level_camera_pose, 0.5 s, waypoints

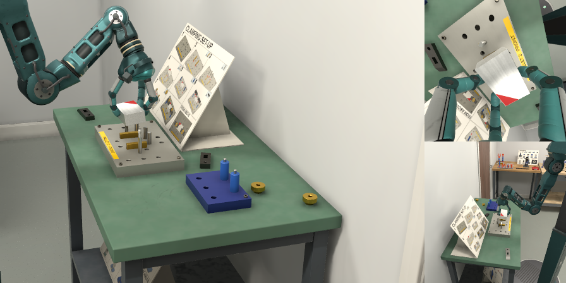R -181 658 1806, 0 100 3, -78 -2 63, 54, tips 0 -27 150, 46 27 153, -22 13 149. Base. Camera 787, 1 38 92, 100 -3 0
R455664702500600503422498563054t500500500i500500500m500500500 B500500500

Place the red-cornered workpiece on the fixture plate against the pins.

R454673702488599503425489565039t500512495i460477487m517490491
